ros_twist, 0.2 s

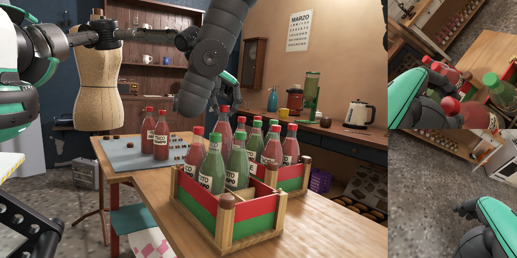R 355 -423 359, -1 1 -100, 94 -35 -1, 96, tips 15 -12 123, 21 106 124, 4 106 125, -13 107 122, -28 104 102. L 567 123 274, 3 -1 -100, -98 22 -3, 20, tips 15 -29 124, 24 -63 125, 6 -65 126, -10 -43 56, -22 -42 51. Base. Camera 262 -520 368, 31 93 -21, 95 -31 6

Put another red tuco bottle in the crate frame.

right_twist: {linear: {x: 0.000, y: 0.000, z: 0.000}, angular: {x: 0.00, y: 0.00, z: 0.00}}
right_gripper: {position: 0.096}
right_thumb: {thumb_x: 0.000, thumb_y: 0.000, thumb_z: 0.000}
right_index: {index_x: 0.000, index_y: 0.000, index_z: 0.000}
right_middle: {middle_x: 0.000, middle_y: 0.000, middle_z: 0.000}
right_ring: {ring_x: 0.000, ring_y: 0.000, ring_z: 0.000}
right_little: {little_x: 0.000, little_y: 0.000, little_z: 0.000}
left_twist: {linear: {x: 0.000, y: 0.000, z: 0.000}, angular: {x: 0.00, y: 0.00, z: 0.00}}
left_gripper: {position: 0.005}
left_thumb: {thumb_x: 0.000, thumb_y: 0.000, thumb_z: 0.000}
left_index: {index_x: 0.000, index_y: 0.000, index_z: 0.000}
left_middle: {middle_x: 0.000, middle_y: 0.000, middle_z: 0.000}
left_ring: {ring_x: 0.000, ring_y: 0.000, ring_z: 0.000}
left_little: {little_x: 0.000, little_y: 0.000, little_z: 0.000}
cmd_vel: {linear: {x: 0.000, y: 0.000}, angular: {z: 0.00}}
